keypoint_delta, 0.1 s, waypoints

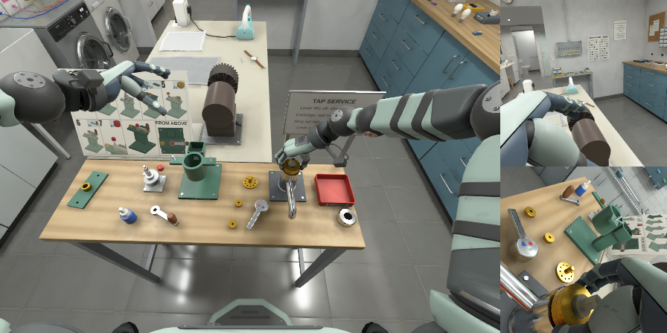R 124 526 394, -1 100 1, -99 -1 12, 45, tips 14 9 104, 20 65 105, 6 67 106, -8 34 49. L -181 272 397, 73 64 23, 10 24 -97, 81, tips 13 11 103, 20 -89 104, 5 -89 105, -8 -34 55. Base. Head 0 53. Camera 644, 0 80 60, 100 0 0

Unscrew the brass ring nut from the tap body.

R502499501493499468506499529t500501500i500501500m500501500r500501500 L500499498501500501501500501t500500500i500500500m500500500r500500500 B500500500 E499499
